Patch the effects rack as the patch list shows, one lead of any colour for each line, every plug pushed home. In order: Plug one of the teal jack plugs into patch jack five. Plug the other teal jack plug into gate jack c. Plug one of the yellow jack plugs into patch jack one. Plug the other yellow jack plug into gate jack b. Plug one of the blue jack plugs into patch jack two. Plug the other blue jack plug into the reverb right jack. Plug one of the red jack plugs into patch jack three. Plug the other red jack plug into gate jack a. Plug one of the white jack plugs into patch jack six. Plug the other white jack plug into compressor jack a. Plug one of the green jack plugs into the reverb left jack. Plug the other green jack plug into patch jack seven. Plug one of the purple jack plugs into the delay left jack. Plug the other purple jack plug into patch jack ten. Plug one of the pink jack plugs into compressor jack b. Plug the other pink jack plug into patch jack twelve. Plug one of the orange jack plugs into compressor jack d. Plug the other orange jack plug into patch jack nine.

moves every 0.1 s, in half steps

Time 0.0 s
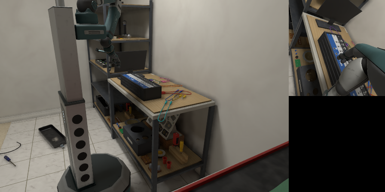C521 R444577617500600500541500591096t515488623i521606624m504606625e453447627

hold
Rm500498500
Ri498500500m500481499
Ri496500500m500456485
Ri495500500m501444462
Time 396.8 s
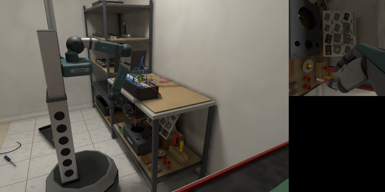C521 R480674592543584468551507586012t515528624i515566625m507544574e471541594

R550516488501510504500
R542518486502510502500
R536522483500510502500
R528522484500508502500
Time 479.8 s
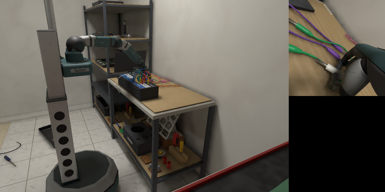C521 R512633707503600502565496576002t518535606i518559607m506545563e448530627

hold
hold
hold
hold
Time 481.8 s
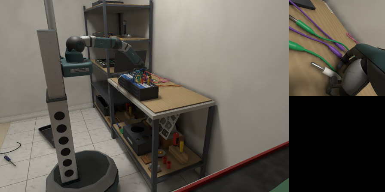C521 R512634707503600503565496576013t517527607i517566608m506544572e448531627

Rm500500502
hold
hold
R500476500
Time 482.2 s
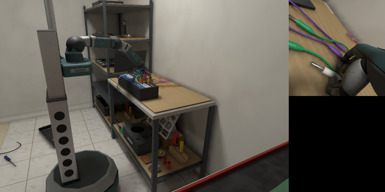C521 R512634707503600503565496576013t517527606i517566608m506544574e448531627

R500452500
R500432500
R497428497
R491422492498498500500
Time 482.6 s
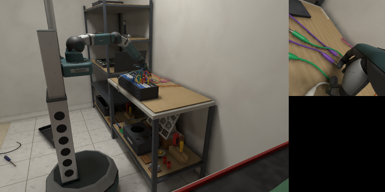C521 R512624707503600503565496576012t517527606i517566608m506544574e448520626

R485418484496496499500
R475416472492492498500
R467416464491488496500
R462416459491486496500
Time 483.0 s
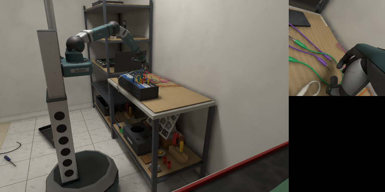C521 R507605702505600499560497580012t517527606i517566608m506544574e445500623

R458414456491486496500
R457412454489486496500
R458416456489486496500
R473446472492490498500
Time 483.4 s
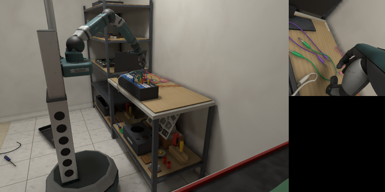C521 R499588693509599494552500585012t517527606i517566608m506544574e438480616

R490478490
hold
hold
hold
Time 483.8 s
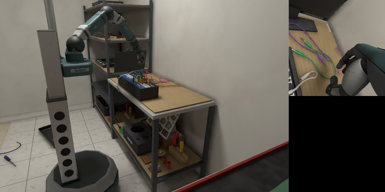C521 R498585691509599492551502586012t517527606i517566608m506544574e437478615

Rt500498504i499504506
Rt501488514i498516515
Rt500473518i498530517
Rt498466513i499533509
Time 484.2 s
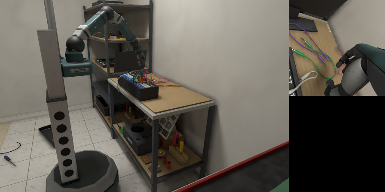C521 R498585691509599492551502586032t518516619i515583623m506544574e437478615

R500500500t498472504
Rt498485498i501510498
Rt499494498
hold
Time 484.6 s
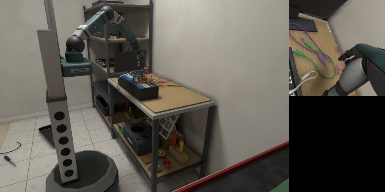C521 R498585691509599492551502586070t516489623i515605624m506544574e437478615

Ri500501500
hold
hold
hold
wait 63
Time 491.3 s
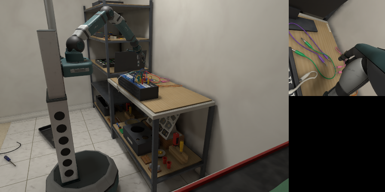C521 R498585691509599492551502586072t515488623i516606624m506544574e437478615

R457492481497488495500t500514502i500492502
R416484464494478491500t500517502i500488502
R392478452492470488500t500516501i500488501
R392480450492470488500t500511500i500488500
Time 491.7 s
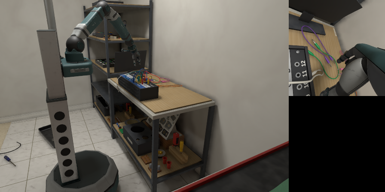C521 R485583685516598491539502592051t515503625i516594626m506544574e430469611

R392486452490468490500t500511500i500489500
R390492452490466490500t500514500i500488500
R388504451490464488500t500513500i500488500
R392520452491462486500t500510500i500489500
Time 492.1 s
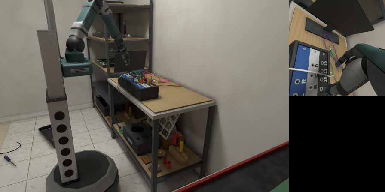C521 R463581675527596490517505598030t515517625i516580626m506544574e419459604

R397540455491460486500t500509500i500488500
R400554460491460486500t500501500i500494500
R408566464495462487500t500503499i500495499m500500499
R417574466497466485500t500503500i499495500m500500501
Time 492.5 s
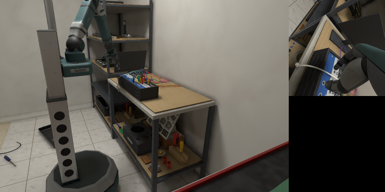C521 R444591666540592495490510599019t515523625i516570625m506544574e414459607

R436582474503472486500t500504499i500496499m499500500
R452588484509478486500t501507499i501492499m500500498
R467592493515484487500t500501500i500498500m499500500
R476590497517488487500t500505499i500495499m500500499
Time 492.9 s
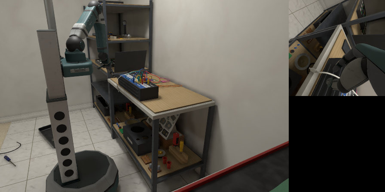C521 R434608663549587507475507597010t516529624i516564625m506544573e415471621

R482586496519492490500t499500500i499501500m500500501
R486578497516494491500t499499501i499502501m500500501
R490550498511496494500
Rm500500501
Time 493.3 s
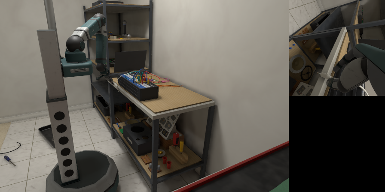C521 R432623663554582518470498596012t515528624i515566626m506543574e418490634

hold
hold
hold
hold
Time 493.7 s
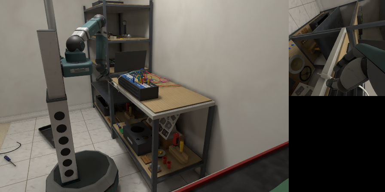C521 R431624663554582519470498595013t515527625i515566626m506543574e418491634

hold
hold
hold
R506518511511500496500
R512536521522500492500
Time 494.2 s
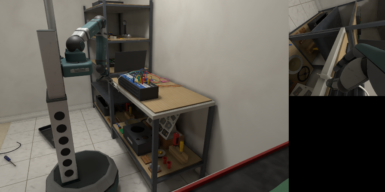C521 R432626664555580523470494595013t515527625i515566626m506543574e418493635

R516544522527502489500
R515536517527502489500
R516526512527502489500
R517518508524504491500
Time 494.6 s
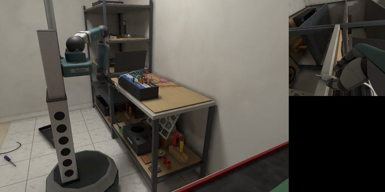C521 R435632668560572534471480593013t515527625i515566626m506543574e421510640

R523516509522504492500
R525514509518504492500
R517510506
hold
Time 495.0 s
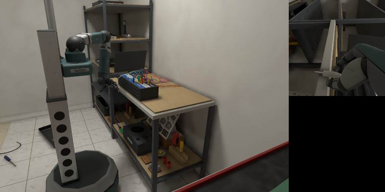C521 R440634670565564541472470591013t515527625i515566626m506543574e424520641

hold
hold
Rt500506500i500494500
Rt501507500i501493500
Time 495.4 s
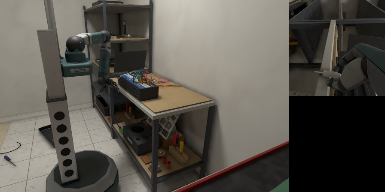C521 R440634670565564541472470591009t515530625i515564626m506543574e424520641

Rt500507499i501492499
Rt500506499i500497499
Rt500503499i500496499
Rt501511496i502488496m500500498
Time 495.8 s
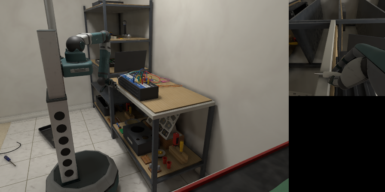C521 R440634670565564541472470591003t515534624i516560626m506544574e424520641

Rt502519493i504479492m500500497
Rt502523491i504476490m500500497
Ri504477490m500500497
Rm500500497
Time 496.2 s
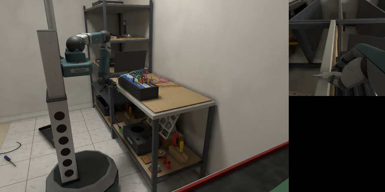C521 R440634670565564541472470591000t514535624i517558625m506544570e424520641

Rt504522491m500500497
Rm500500497
hold
R500498500m500500497
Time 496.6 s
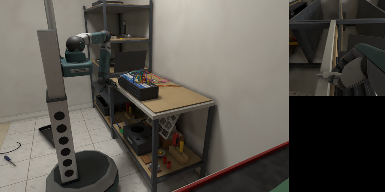C521 R440634670565564541472470591000t515535624i516558625m506544568e424520641

R491482496498498502500
R480458490495496503500m500500497
R476440489486496507500
R481432492475498513500
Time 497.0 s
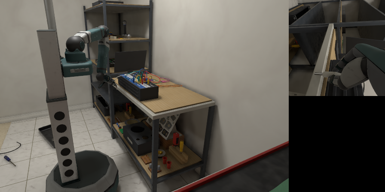C521 R436626668562569538471476592000t516535624i516558625m506544564e422510640

R487432493470500516500t502522491m500501498
R489436494468500516500
R489436496468500516500
R489432496470500514500
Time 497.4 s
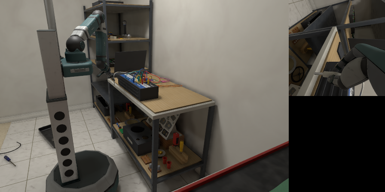C521 R433613667553582521473493596001t516535624i516558625m506545563e417484630

R489418494477502511500
R489406494481502510500
R489398494488502508500
R489392494492500507500
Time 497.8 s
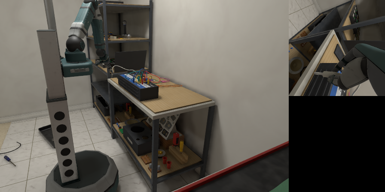C521 R430594665548587511473502596001t516535624i516558625m506545563e410462613

R487390493495500505500
R488390491495500505500
R488388491493500505500
R490386492493500505500
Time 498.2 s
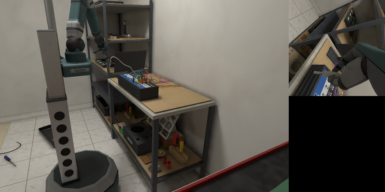C521 R428571663545589507473506596001t516536624i516558625m506545563e401448589

R490386492491498504500
R488386491489498504500
R488386489487498503500
R488386489487498505500
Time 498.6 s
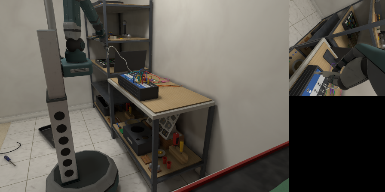C521 R425547661543590501472512595001t516536624i516558625m506545563e394443567

R488384489485498505500
R488384489485498505500
R488386489485498505500
R488388489483498504500
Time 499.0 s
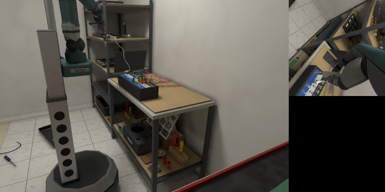C521 R422524658540591493470521593001t516536624i516558625m506545563e391443555

R488390487483498504500
R488392487481498504500
R487396485480498506500
R489402485481498504500
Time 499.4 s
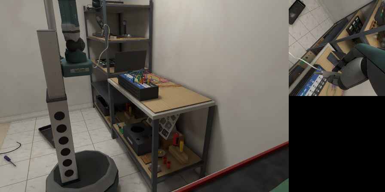C521 R419502654537591482467531589001t516536624i516558625m506545563e390443553

R493434492487498503500
R498472498
hold
hold
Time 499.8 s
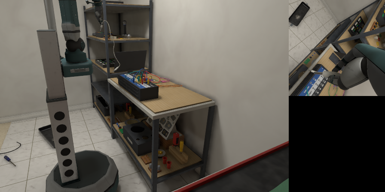C521 R418496653536591478466535587001t516536624i516558625m506545563e391443554

hold
hold
hold
hold
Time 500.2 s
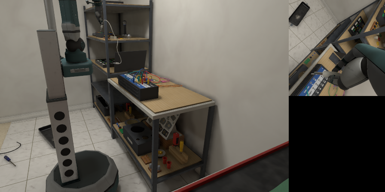C521 R418496653536591478466535587001t516536624i516558625m506545563e391443555

hold
hold
hold
hold
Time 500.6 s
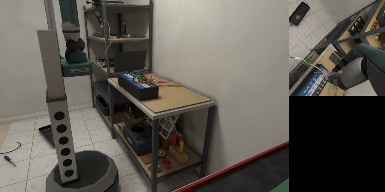C521 R418496653536591478466535587001t516536624i516558625m506545563e391443555

hold
hold
hold
hold
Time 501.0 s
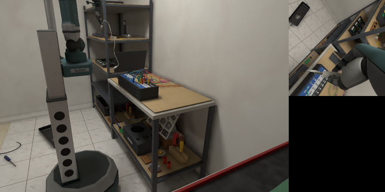C521 R418496653536591478466535587001t516536624i516558625m506545563e391443555

hold
hold
hold
hold
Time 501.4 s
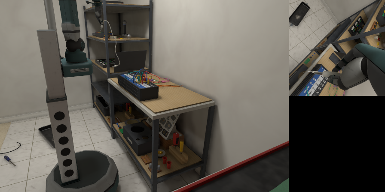C521 R418496653536591478466535587001t516536624i516558625m506545563e391443555

hold
hold
hold
hold
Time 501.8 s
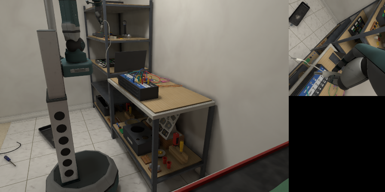C521 R418496653536591478466535587001t516536624i516558625m506545563e391443555

hold
Rt501521492i504477490
hold
hold
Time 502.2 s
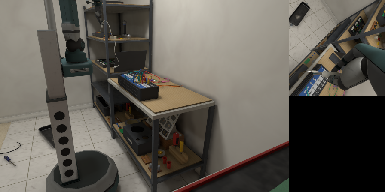C521 R418496653536591478466535587001t515536624i517558625m506545563e391443555

hold
hold
hold
hold
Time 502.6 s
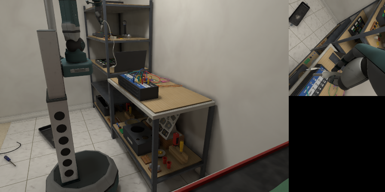C521 R418496653536591478466535587001t514536624i517558625m506545563e391443555

hold
hold
Rt504521492
hold
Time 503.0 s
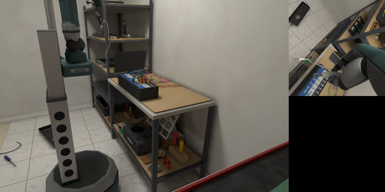C521 R418496653536591478466535587001t514536624i517558625m506545563e391443555

hold
hold
hold
hold
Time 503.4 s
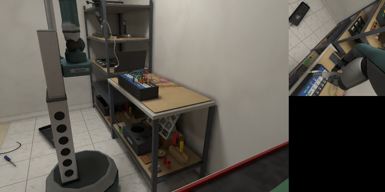C521 R418496653536591478466535587001t515536624i517558625m506545563e391443555

hold
Rt505521492
hold
hold
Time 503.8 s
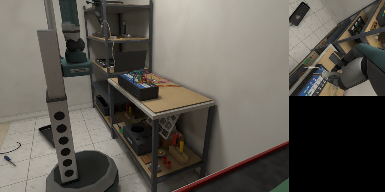C521 R418496653536591478466535587001t515535624i517558625m506545563e391443555

hold
hold
hold
hold
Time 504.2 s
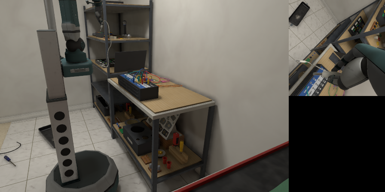C521 R418496653536591478466535587001t516535624i517558625m506545563e391443555

hold
hold
hold
hold
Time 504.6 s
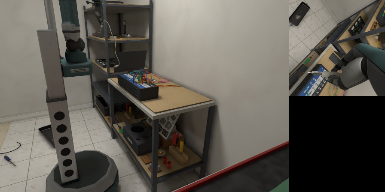C521 R418496653536591478466535587001t516535624i517558625m506545563e391443555

hold
hold
hold
hold
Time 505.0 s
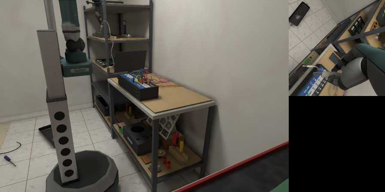C521 R418496653536591478466535587001t516535624i517558625m506545563e391443555

hold
hold
hold
hold
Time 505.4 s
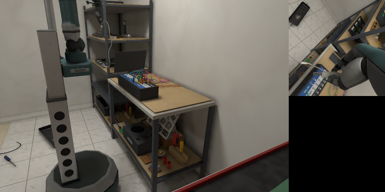C521 R418496653536591478466535587001t516535624i517558625m506545563e391443555

hold
Rt505522492
hold
hold
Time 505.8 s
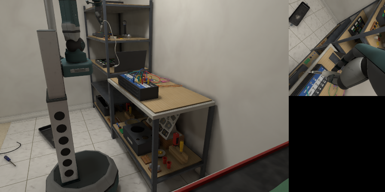C521 R418496653536591478466535587001t518535624i517558625m506545563e391443555

hold
hold
hold
Rt501521492
